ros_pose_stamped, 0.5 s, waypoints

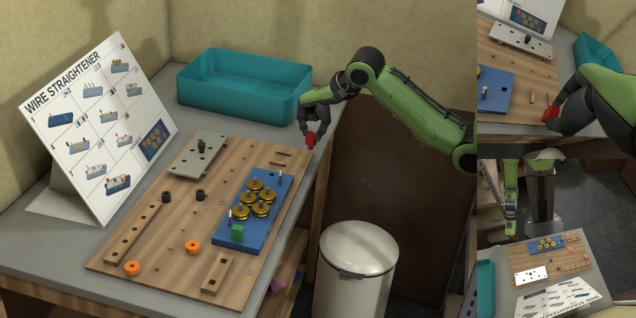R 481 -228 111, 0 0 -100, 96 -28 -1, 8, tips 16 30 124, 16 62 126, 7 45 63, -10 43 56. Base. Camera 126 896 808, 36 -75 -55, -89 -45 2
pose: {position: {x: 0.4806, y: -0.2278, z: 0.1115}, orientation: {x: -0.800, y: -0.600, z: 0.001, w: 0.003}}
gripper: {position: 0.0081}
thumb: {thumb_x: 0.0162, thumb_y: 0.0304, thumb_z: 0.1238}
index: {index_x: 0.0162, index_y: 0.0622, index_z: 0.1257}
middle: {middle_x: 0.0065, middle_y: 0.0447, middle_z: 0.0626}
ring: {ring_x: -0.0100, ring_y: 0.0432, ring_z: 0.0561}
base: {forward: 0.0000, left: 0.0000, turn_left: 0.000}

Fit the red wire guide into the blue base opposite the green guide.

pose: {position: {x: 0.5338, y: -0.1516, z: 0.0792}, orientation: {x: -0.704, y: -0.711, z: -0.002, w: 0.003}}
gripper: {position: 0.0000}
thumb: {thumb_x: 0.0174, thumb_y: 0.0422, thumb_z: 0.1202}
index: {index_x: 0.0178, index_y: 0.0496, index_z: 0.1219}
middle: {middle_x: 0.0065, middle_y: 0.0448, middle_z: 0.0626}
ring: {ring_x: -0.0100, ring_y: 0.0433, ring_z: 0.0561}
